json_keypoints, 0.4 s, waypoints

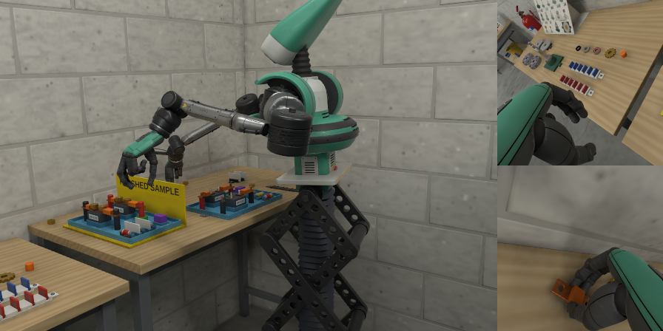R 659 -192 19, 0 0 -100, 66 -75 0, 18, tips 15 31 124, 23 64 125, 6 64 125, -9 41 57, -21 40 52. L 313 499 223, 0 0 -100, -71 -71 0, 36, tips 15 -21 125, 23 -72 126, 7 -72 126, -10 -40 66, -22 -39 59. Base. Camera -405 1478 502, 38 -90 -20, -92 -38 -3
{"right": {"points": [658.6, -191.5, 139.0, 646.5, -177.3, 18.9, 671.5, -205.7, 19.0], "thumb": [14.9, 31.2, 124.2], "index": [23.3, 63.9, 125.1], "middle": [5.8, 64.1, 124.7], "ring": [-9.4, 40.9, 57.5], "little": [-21.1, 40.1, 52.3]}, "left": {"points": [313.2, 499.4, 343.2, 292.9, 479.4, 223.3, 332.5, 518.9, 223.1], "thumb": [14.8, -21.2, 124.6], "index": [23.5, -72.0, 125.6], "middle": [6.6, -72.4, 125.8], "ring": [-9.9, -40.4, 65.8], "little": [-21.6, -39.0, 59.4]}, "base": [0.0, 0.0, 0.000]}

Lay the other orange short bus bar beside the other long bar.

{"right": {"points": [607.4, -159.4, 172.1, 599.8, -151.4, 52.0, 616.4, -167.5, 52.1], "thumb": [16.9, 51.2, 117.5], "index": [22.6, 53.9, 121.5], "middle": [5.5, 55.4, 121.1], "ring": [-10.4, 41.7, 56.7], "little": [-21.1, 41.0, 51.6]}, "left": {"points": [312.8, 499.3, 343.4, 292.6, 479.4, 223.5, 332.2, 518.9, 223.3], "thumb": [15.0, -20.9, 124.6], "index": [23.4, -72.0, 125.6], "middle": [6.6, -72.8, 125.8], "ring": [-10.0, -40.1, 65.2], "little": [-21.6, -39.1, 59.6]}, "base": [0.1, 0.0, 0.000]}
